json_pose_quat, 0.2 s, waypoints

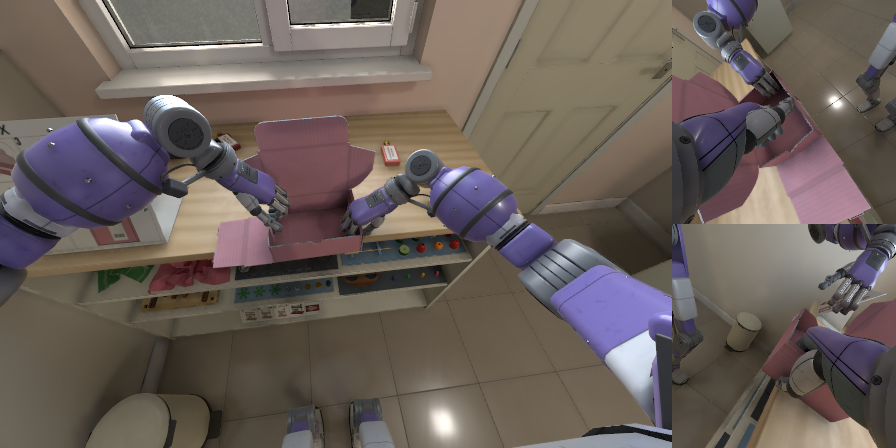R 438 -101 880, -2 15 -99, -14 98 15, 4, tips 15 41 123, 21 61 125, 5 60 123, -12 60 120. L 446 136 983, 8 30 -95, -6 95 29, 0, tips 65 -95 79, 23 -81 105, 5 -84 111, -14 -79 105. Base. Head -6 54. Camera 113 -8 1391, 58 -6 -81, -10 -99 0
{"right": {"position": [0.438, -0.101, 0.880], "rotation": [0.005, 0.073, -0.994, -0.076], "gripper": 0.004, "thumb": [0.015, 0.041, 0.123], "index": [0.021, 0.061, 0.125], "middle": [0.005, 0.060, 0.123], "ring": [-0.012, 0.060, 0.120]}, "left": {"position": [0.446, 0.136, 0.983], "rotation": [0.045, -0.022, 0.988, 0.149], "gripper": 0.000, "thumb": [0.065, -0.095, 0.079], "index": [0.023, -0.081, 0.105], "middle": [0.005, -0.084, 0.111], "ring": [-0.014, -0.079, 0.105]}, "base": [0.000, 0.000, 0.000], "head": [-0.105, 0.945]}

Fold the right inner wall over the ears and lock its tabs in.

{"right": {"position": [0.435, -0.101, 0.879], "gripper": 0.000, "thumb": [0.016, 0.053, 0.118], "index": [0.021, 0.050, 0.121], "middle": [0.005, 0.056, 0.121], "ring": [-0.012, 0.058, 0.119]}, "left": {"position": [0.444, 0.135, 0.981], "rotation": [0.044, -0.022, 0.988, 0.149], "thumb": [0.064, -0.096, 0.079], "index": [0.023, -0.080, 0.105], "middle": [0.005, -0.085, 0.111], "ring": [-0.013, -0.079, 0.105]}}
